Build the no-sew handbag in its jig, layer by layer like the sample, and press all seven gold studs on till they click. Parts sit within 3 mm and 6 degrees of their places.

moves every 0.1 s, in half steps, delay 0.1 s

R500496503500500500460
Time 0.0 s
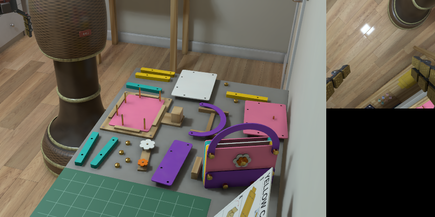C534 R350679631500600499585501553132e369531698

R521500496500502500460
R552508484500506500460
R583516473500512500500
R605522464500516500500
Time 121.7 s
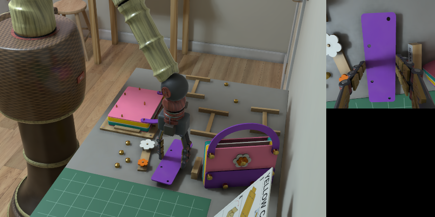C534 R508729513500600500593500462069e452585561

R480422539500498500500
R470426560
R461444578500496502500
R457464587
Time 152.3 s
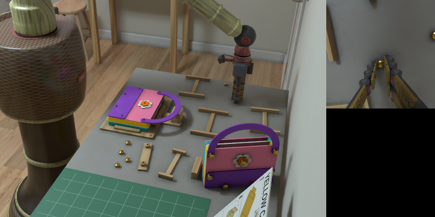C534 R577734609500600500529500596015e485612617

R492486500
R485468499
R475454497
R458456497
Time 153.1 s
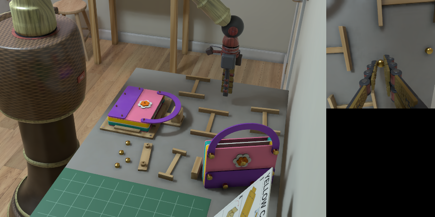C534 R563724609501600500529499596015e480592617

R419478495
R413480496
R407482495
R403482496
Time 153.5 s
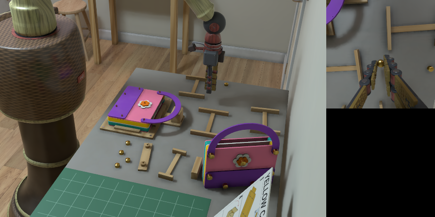C534 R546720608501600500529499596015e472577616

R401482494
R399484495
R396486493
R396486493
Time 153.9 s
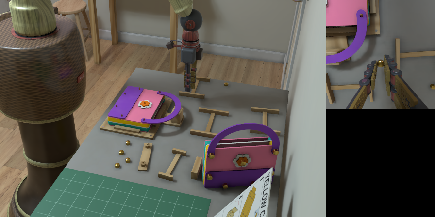C534 R524718607501600500529499596015e463565615

R401486494
R409488497
R426490497
R446492497
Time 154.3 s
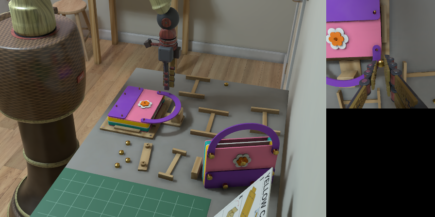C534 R504715606501600500529499596015e453555614

R469494496
hold
R494498499
hold
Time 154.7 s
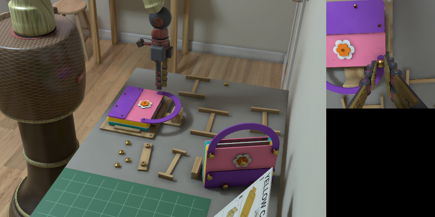C534 R498715606500600500529500596015e450553614

hold
R498508500
R498518500500500498500
R498518500
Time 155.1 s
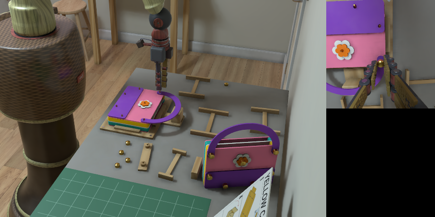C534 R498717606500600500529500596015e450553614

R500510500
R500504498
R498504498
hold
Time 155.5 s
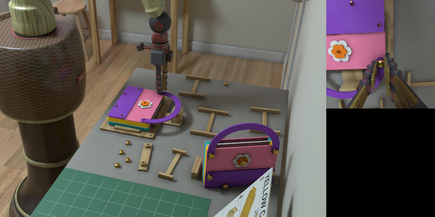C534 R498719606501600500529500596015e452556614

hold
hold
hold
R498498498500500500510
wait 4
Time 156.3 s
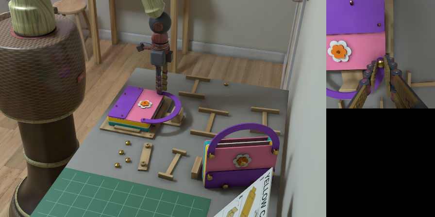C534 R498720606501600500529500596017e452556614

hold
R498494498
R498490498
R497486497500500502500
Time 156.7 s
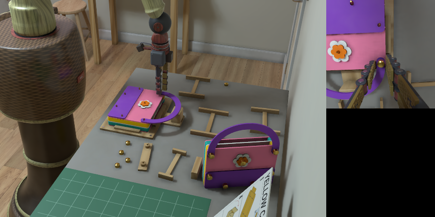C534 R498720606501600500529500596025e452556614

R495486497
R497488495
R496490491
R496490489
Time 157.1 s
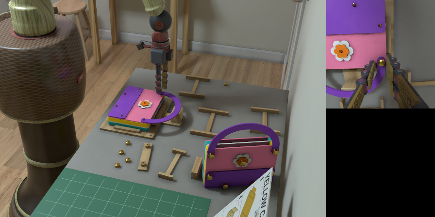C534 R498718606500600500529500596025e451555614

R494492489
R494496489
R494498489
R494498489
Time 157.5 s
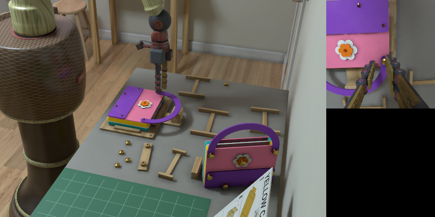C534 R498717603500600500529500596025e450554612

R496500491
R497506495
R497508497
R495512497
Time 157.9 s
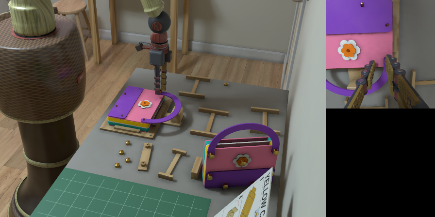C534 R497717602500600500529500596025e451554611

R495516497
R496520499
R496526499
R495530497
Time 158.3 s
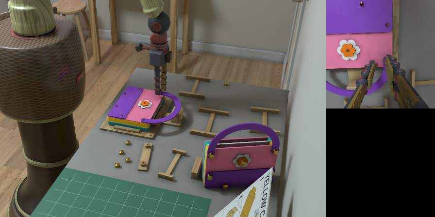C534 R497717602500600501529499596025e451555611

R495532495
R495536495
R500498498500500500500
hold
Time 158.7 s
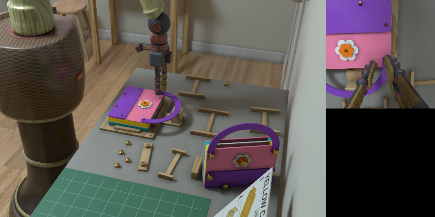C534 R498718602501600503529497596025e452556610

hold
hold
hold
hold
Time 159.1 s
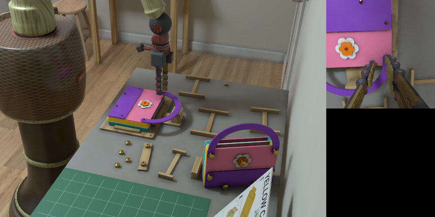C534 R498718602501600503529497596025e451555610

R497480495498500500509
R505460485
R528456459
R546470435
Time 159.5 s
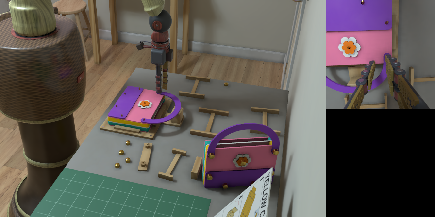C534 R499714601501600502529498596025e449552610

R561486420
R566498415
R564504415498500500500
R562506415
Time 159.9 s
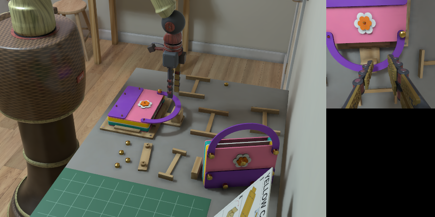C534 R511711585500600502529498596034e453556602

R562508417
R562510415498502498500
R562514415
R562514417498500498500
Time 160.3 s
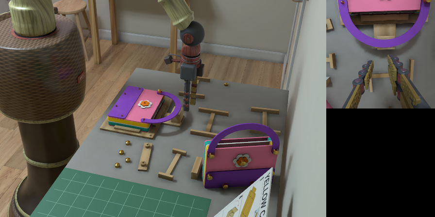C534 R525713566499600501529499596034e459566592

R561514420
R559514422
R554514427498500498500
R549514434
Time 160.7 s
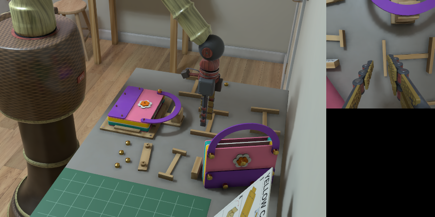C534 R539717548499600501529499596034e466581583

R546512439
R541510444
R537508453498500498500
R529508463
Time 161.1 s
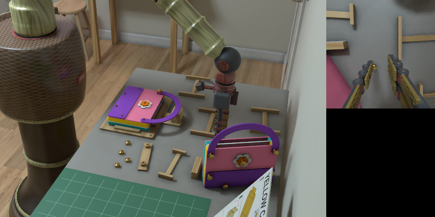C534 R550720534499600501529500596034e470596576

R519504474
R511500483
hold
R498498502498500498500
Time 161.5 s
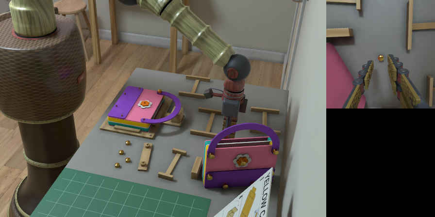C534 R555722527499600500529500596034e472607574

hold
hold
hold
hold
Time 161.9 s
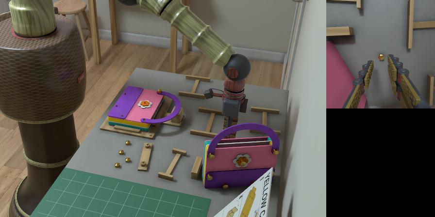C534 R555722527500600499529501596034e472607574

hold
R499496504
hold
hold
hold
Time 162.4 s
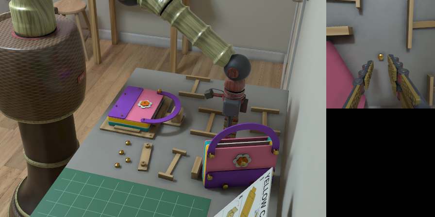C534 R556722528500600499529501596034e472607574

R495514503
R493534504502500500500
R493546504
R498540500
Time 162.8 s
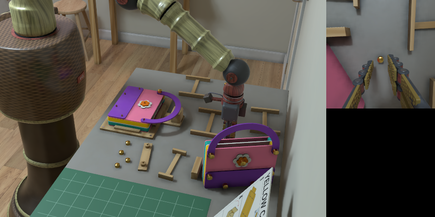C534 R555728528499600500529500596034e472610574

R497530503
R497518503
R497506503
hold
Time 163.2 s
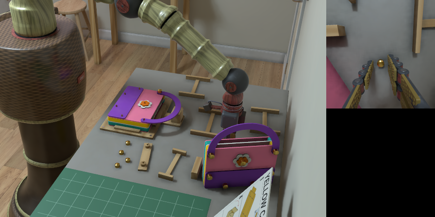C534 R555735528500600500529500596034e472616573

hold
R497496503500500500490
R497496503500500500490
R497496503500500498490
hold
R497496503500500500472
